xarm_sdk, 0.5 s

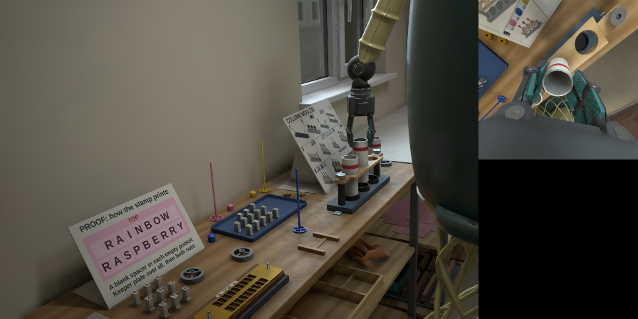R 652 -388 191, 2 2 -100, -69 -72 -2, 47. Camera -252 756 558, 78 -56 -27, -60 -79 -8
arm.set_servo_cartesian([651.6, -388.2, 191.3, -178.7, 0.0, -43.5])
arm.set_gripper_position(359)

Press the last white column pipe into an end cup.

arm.set_servo_cartesian([652.3, -388.2, 155.5, -178.6, -0.1, -43.5])
arm.set_gripper_position(281)
